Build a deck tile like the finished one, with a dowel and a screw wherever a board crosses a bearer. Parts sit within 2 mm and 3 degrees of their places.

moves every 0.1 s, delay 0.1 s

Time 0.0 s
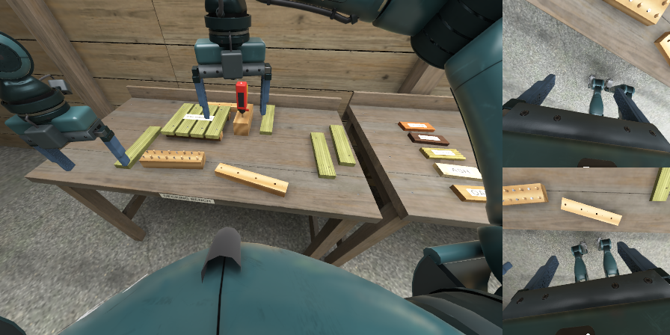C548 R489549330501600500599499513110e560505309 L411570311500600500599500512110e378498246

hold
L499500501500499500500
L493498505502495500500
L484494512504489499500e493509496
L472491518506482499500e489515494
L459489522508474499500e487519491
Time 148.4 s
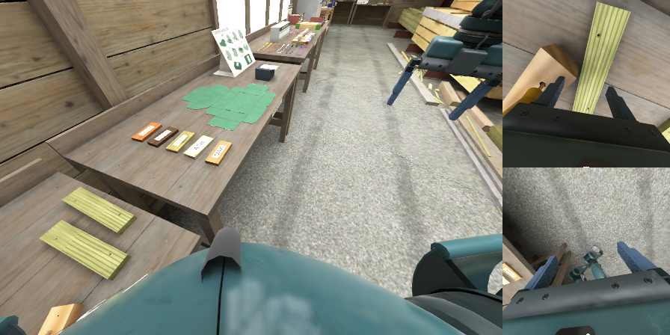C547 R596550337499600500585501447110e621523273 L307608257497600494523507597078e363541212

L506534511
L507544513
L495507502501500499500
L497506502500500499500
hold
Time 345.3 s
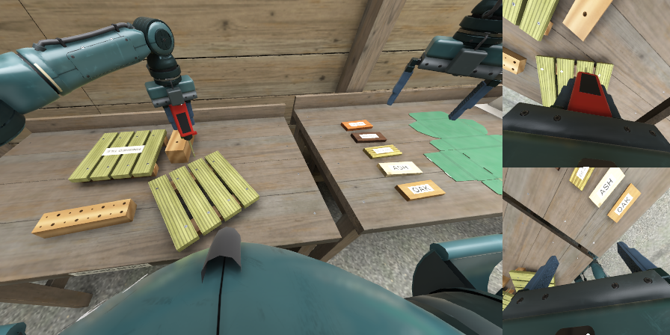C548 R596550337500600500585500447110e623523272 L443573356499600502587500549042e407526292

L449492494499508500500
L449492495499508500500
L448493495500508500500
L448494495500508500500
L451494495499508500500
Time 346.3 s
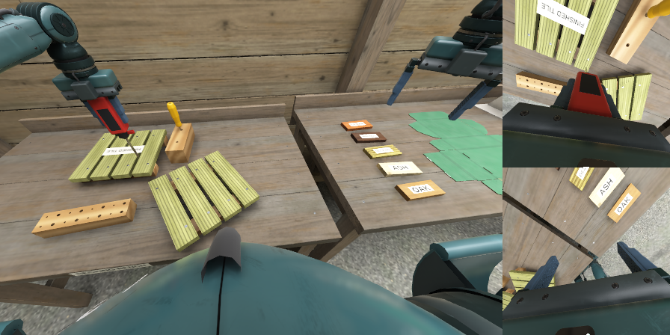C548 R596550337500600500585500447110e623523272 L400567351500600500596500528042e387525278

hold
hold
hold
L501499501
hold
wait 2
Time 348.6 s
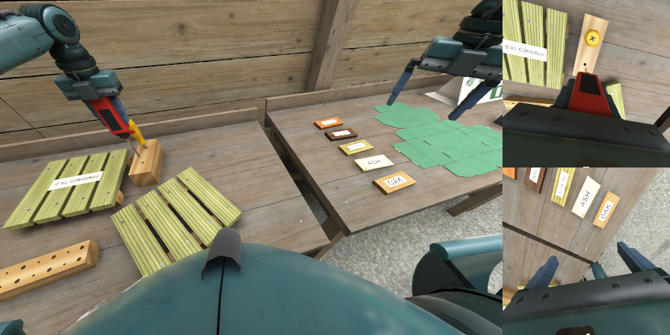C548 R596550337500600500585500447110e623523272 L400568352500600500596500528042e388525279

L500507501
L499504500
hold
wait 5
L500498499
hold
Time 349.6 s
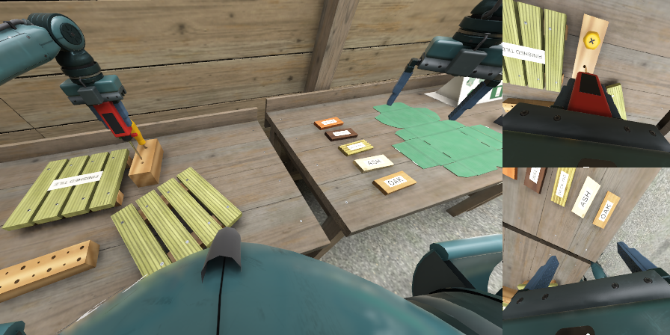C548 R596550337500600500585500447110e623523272 L400571353500600500596500527042e388526279

hold
L500499500
hold
L500500499
L499504497501500501500
L498507495503500501500
L498509496
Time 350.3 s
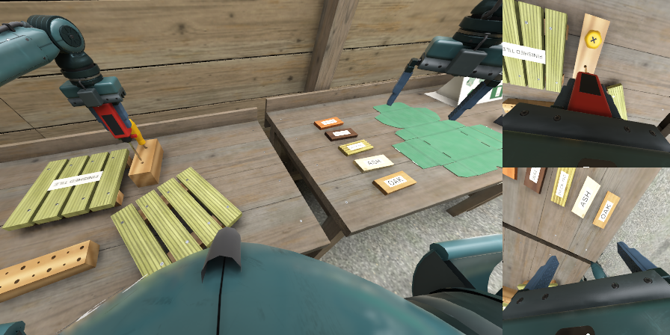C548 R596550337500600500585500447110e623523272 L400573351499600502596500527042e386527277

L499508498
L500511500
L500515500
L500519499
L500522500
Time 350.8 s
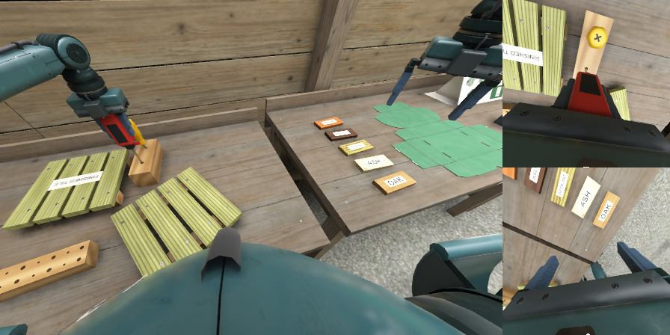C548 R596550337500600500585500447110e623523272 L399579351499600503596500527042e385530276

L500520500
L500517500
L500512500
L500508500
L500503500500500501500
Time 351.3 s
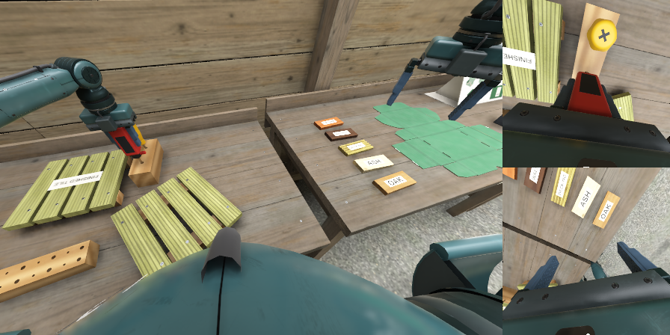C548 R596550337500600500585500447110e623523272 L399589351500600503596500527042e384535276

hold
hold
hold
L500499499500500500522
hold
L500500500
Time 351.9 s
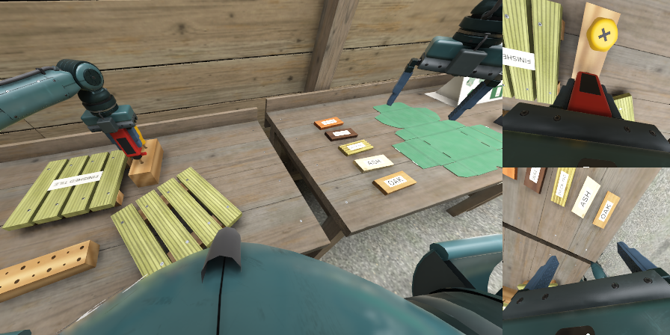C548 R596550337500600500585500447110e623523272 L399590351499600503596500527048e384535276

hold
hold
hold
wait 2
L500494500e500494499
L500483500e501490501
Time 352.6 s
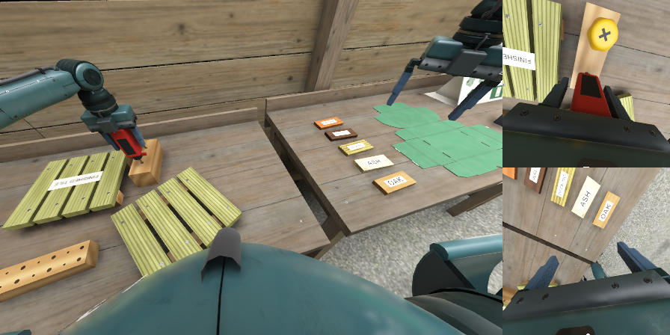C548 R596550337500600500585500447110e623523272 L399590351499600503596500527064e384535276

L500472500e501487499
L500466500
L500463500
L501462500
L502465494
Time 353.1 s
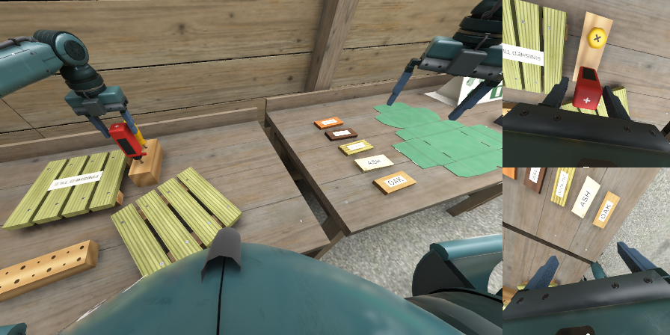C548 R596550337500600500585500447110e623523272 L399575351499600503596500527064e385528276

L505472483
L509481469499500500500
L513489457498500499500e478496471
L516494451e478498470
L517496449e479501468
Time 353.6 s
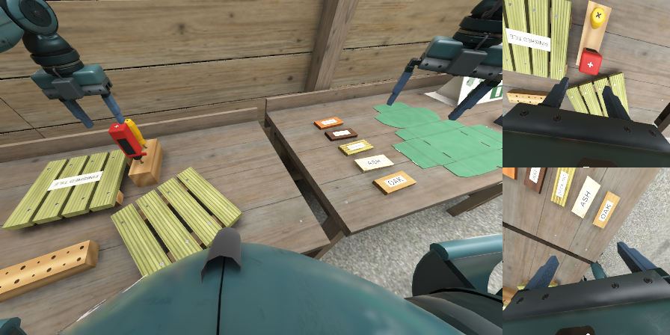C548 R596550337500600500585500447110e623523272 L403561339499600502596500527064e379523269

L515497454498500499500
L511498465
L507499479
L503500491
hold
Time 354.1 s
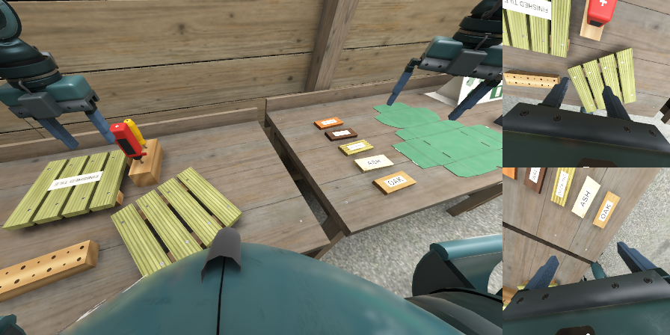C548 R596550337500600500585500447110e623523273 L410560317500600501596500527064e372524256

hold
hold
hold
hold
hold
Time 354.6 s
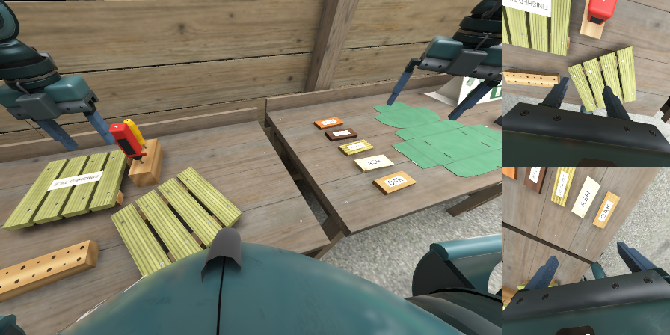C548 R596550337500600500585500447110e623523273 L410560317500600500596500527064e372524256

hold
hold
hold
hold
hold
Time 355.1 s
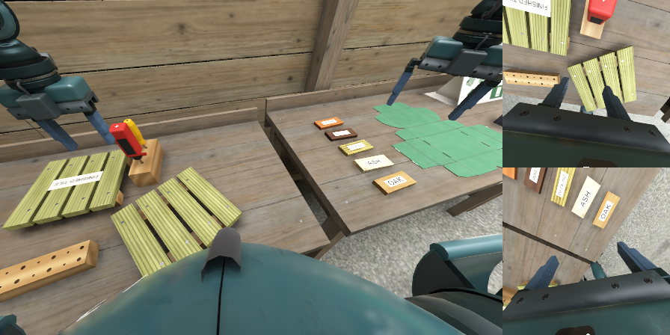C548 R596550337500600500585500447110e623523272 L410560317500600500596500527064e372524256

done
